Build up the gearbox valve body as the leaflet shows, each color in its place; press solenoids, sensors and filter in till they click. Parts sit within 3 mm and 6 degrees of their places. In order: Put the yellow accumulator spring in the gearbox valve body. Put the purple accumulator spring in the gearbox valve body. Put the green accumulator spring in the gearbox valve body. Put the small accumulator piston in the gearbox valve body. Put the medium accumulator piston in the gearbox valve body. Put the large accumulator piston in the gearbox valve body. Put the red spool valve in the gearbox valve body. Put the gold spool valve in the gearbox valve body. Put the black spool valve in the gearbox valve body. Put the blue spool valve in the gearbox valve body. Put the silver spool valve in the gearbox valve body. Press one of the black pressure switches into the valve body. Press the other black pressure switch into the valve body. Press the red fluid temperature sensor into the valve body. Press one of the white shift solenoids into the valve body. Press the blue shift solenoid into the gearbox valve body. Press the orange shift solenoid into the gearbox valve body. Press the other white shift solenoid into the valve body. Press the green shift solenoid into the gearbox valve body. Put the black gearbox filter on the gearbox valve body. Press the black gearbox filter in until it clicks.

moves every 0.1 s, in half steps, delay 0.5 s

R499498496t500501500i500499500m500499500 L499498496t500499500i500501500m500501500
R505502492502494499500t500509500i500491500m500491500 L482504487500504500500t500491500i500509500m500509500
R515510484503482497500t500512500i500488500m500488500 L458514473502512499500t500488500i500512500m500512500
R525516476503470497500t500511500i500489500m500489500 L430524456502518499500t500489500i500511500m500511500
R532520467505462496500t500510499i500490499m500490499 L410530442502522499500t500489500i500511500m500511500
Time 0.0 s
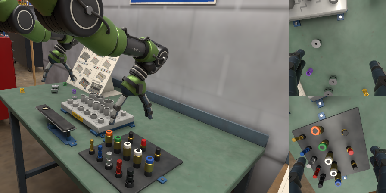C518 R493578419500600500585500553126t500425646i512574647m488574647e459496361 L388578527500600500415500447126t500575645i512426647m488426647e378505454

R537522463505456496500t500511500i500489500m500489500 L400528433502522499500t500489500i500511500m500511500
R538522458502454495500t500511500i500489500m500489500 L395526426502520499500t500489500i500511500m500511500
R537520456502454495500t500512500i500488500m500488500 L396522422502516499500t500489500i500511500m500511500
R538518454500454496500t500511500i500489500m500489500 L398518421503512501500t500489500i500511500m500511500
R537518450500454496500t500511500i500489500m500489500 L401512418501508502500t500489500i500511500m500511500
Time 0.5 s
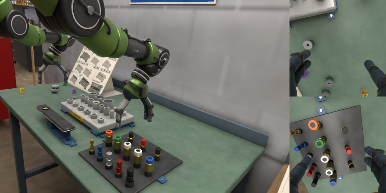C518 R496580417501600501578498563107t500437646i512561647m488561647e460496360 L381581522500600500412501453108t500563646i512438647m488438647e375509449

R535514446499454496500t500511500i500488500m500488500 L402508415t500489500i500512500m500512500
R534510438499456496500t500512500i500488500m500488500 L401504413499502503500t500489500i500512500m500512500
R531506429497456497500t500512500i500488500m500488500 L403502412t500488500i500512500m500512500
R527502419497454499500t500512500i500488500m500488500 L404500410t500488500i500512500m500512500
R525498407496454500500t500513500i500488500m500488500 L404498410499498503500t500498500i500501500m500501500
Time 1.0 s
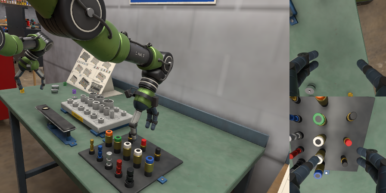C518 R504585408503600504552495585073t500454646i512545647m488545647e461497358 L358586506501600502406502465075t500547646i512455647m488455647e365520428

R520492394494454500500t500506499i500496499m500496499 L404498410t500488497i500510498m500510498
R513488382494456500500t500518494i500486496m500486496 L405500412t500495500i500505500m500505500
R505482372494460502500t500504499i500497499m500497499 L405502412t500487497i500510498m500510498
R500480368494464502500t500515495i500487497m500487497 L403502412t500476490i500519494m500519494
R495478367496468501500t500495503i500501502m500501502 L404504414499502503500t500493498i500505499m500505499
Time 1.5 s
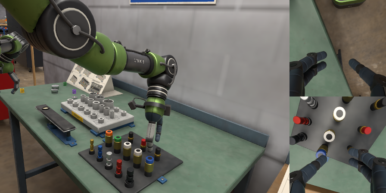C518 R512587394502600504520495598040t500471646i512528647m488528647e459505349 L337587488501600501406501466042t500530646i512471647m488471647e360524409

R490478369496472501500t500507498i500494499m500494499 L403506419499504503500t500508503i500495502m500495502
R488480383498476501500t500492503i500505502m500505502 L413508428499506503500
R489484402497482499500 L426508440i500493502m500493502
R492488433499488498500 L450508459501504502500
R495494463 L473504478
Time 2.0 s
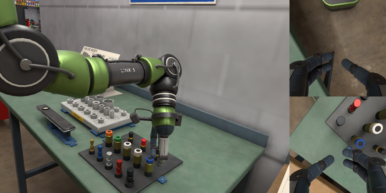C518 R514584368500600501489499599012t500487642i512516645m488516645e448516331 L316588469501600501406501466008t500511640i512486643m488486643e363524395

hold
hold
hold
hold
hold
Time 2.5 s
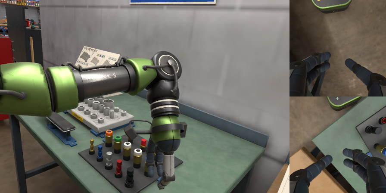C518 R512580347500600501475499597022t500480645i512519646m488519646e436522317 L301589456500600500405500469029t500524646i512477647m488477647e367524391

R497498497
L497500497
hold
hold
hold
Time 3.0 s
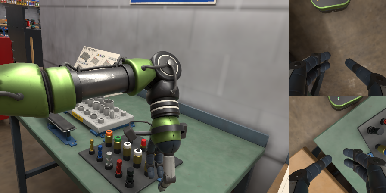C518 R512580346500600500474500597022t500480645i512519646m488519646e435523316 L300589456500600500405500469030t500524646i512477647m488477647e367524391

B500501500
B501506496
B503515491
B505525485
B506535479
B508543474
B510550471
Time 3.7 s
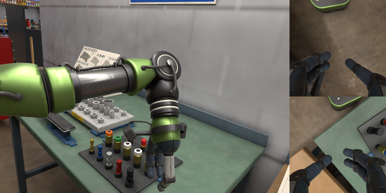C518 R512580346500600500474500597022t500480645i512519646m488519646e435523316 L300589455500600500405500469030t500524646i512477647m488477647e367524391

B511555467
B512559464
B512560463
B512561464
B512560464
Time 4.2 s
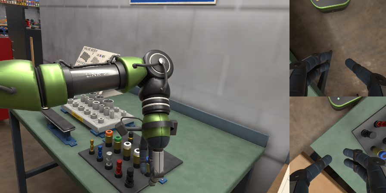C518 R507580351500600501481499598022t500480645i512519646m488519646e428523326 L302589474500600501403500475030t500524646i512477647m488477647e364524406

B512557466
B510552469
B509545472
B507538476
B506530482
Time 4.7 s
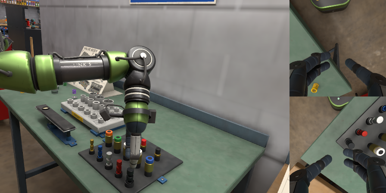C518 R496580365500600500494500600022t500480645i512519646m488519646e414523350 L310590514500600501401500488030t500524646i512477647m488477647e363524438

B504520488
B502510494
hold
L498496494
hold
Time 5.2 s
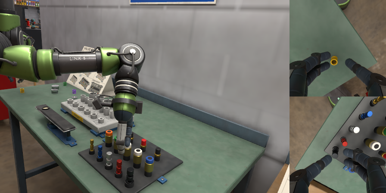C518 R489580377500600500505500600022t500480645i512519646m488519646e406523372 L321590547500600500400500500030t500524646i512477647m488477647e365524464

hold
hold
hold
hold
hold
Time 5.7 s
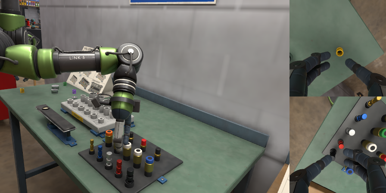C518 R487580379500600500508500600022t500480645i512519646m488519646e405523376 L323589553500600501400500502030t500524646i512477647m488477647e366524470

hold
L490518495499500498500
L483538496500498494500
L480550499499498492500
L485548499
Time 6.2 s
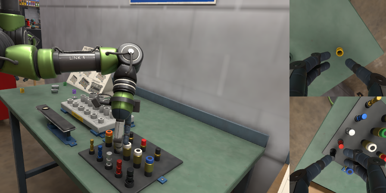C518 R488580379500600500508500600022t500480645i512519646m488519646e405523376 L323590553500600500400500502030t500524646i512477647m488477647e366524470

L491534499500500496500
hold
L497504497
hold
hold
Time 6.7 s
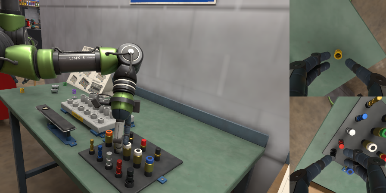C518 R488580379500600500508500600022t500480645i512519646m488519646e405523376 L321594552502600500400502501030t500524646i512477647m488477647e365524472

hold
L499504503
L498510507
L499514509
L499516509
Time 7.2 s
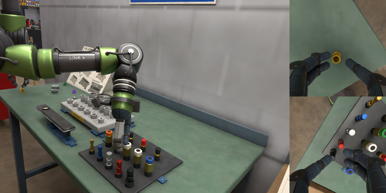C518 R487580379500600500508500600022t500480645i512519646m488519646e405523376 L321599552504600500400504501030t500524646i512477647m488477647e365524473

L500518506
L499518503
L500522500
L498522501
L497516499
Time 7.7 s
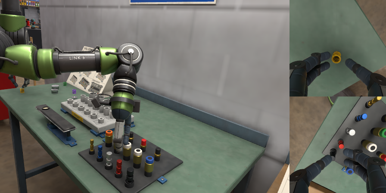C518 R487580379500600500508500600022t500480645i512519646m488519646e405523376 L321600553504600500400504501030t500524646i512477647m488477647e365524474

hold
hold
L499500498t500496500i500504500m500504500
Lt500495500i500505500m500505500
Lt500495500i500505500m500505500
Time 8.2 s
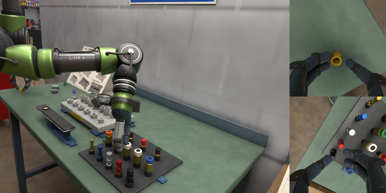C518 R487580379500600500508500600022t500480645i512519646m488519646e405523376 L321605554504600500400504501030t500524646i512477647m488477647e364524476

Lt500495500i500505500m500505500
Lt500495500i500505500m500505500
Lt500495500i500505500m500505500
Lt500499500i500505500m500501500
Lt500497499i500502499m500502499
